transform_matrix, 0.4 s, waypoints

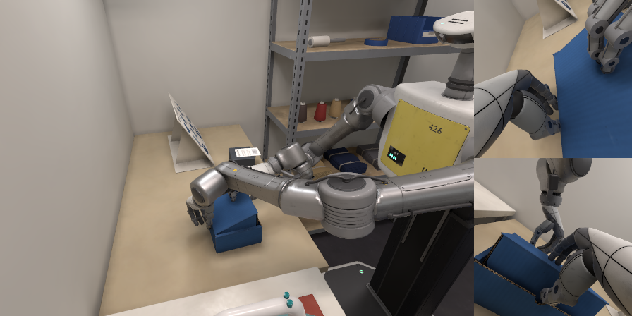R 585 -182 107, 45 2 -89, 89 4 45, 53, tips 13 16 134, 25 85 136, 7 86 135, -11 85 131. L 721 -142 64, -9 7 -99, -36 93 10, 17, tips 16 -33 134, 25 -67 135, 7 -67 135, -11 -67 131. Base. Camera 774 510 700, -21 -83 -51, -97 24 0
right matrix: -0.046 0.893 0.448 0.585 0.999 0.042 0.018 -0.182 -0.003 0.448 -0.894 0.107; gripper: 0.053; thumb: 0.013 0.016 0.134; index: 0.025 0.085 0.136; middle: 0.007 0.086 0.135; ring: -0.011 0.085 0.131
left matrix: -0.930 -0.357 -0.090 0.721 -0.363 0.929 0.067 -0.142 0.059 0.095 -0.994 0.064; gripper: 0.017; thumb: 0.016 -0.033 0.134; index: 0.025 -0.067 0.135; middle: 0.007 -0.067 0.135; ring: -0.011 -0.067 0.131
base: 0.000 0.000 0.000

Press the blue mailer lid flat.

right matrix: -0.044 0.974 0.222 0.571 0.999 0.044 0.008 -0.181 -0.002 0.222 -0.975 0.102; gripper: 0.044; thumb: 0.013 0.024 0.134; index: 0.025 0.082 0.135; middle: 0.007 0.084 0.135; ring: -0.011 0.081 0.131
left matrix: -0.929 -0.359 -0.089 0.721 -0.365 0.929 0.067 -0.142 0.059 0.095 -0.994 0.064; gripper: 0.016; thumb: 0.016 -0.034 0.134; index: 0.025 -0.068 0.135; middle: 0.007 -0.068 0.135; ring: -0.012 -0.068 0.131
base: 0.000 0.000 0.001
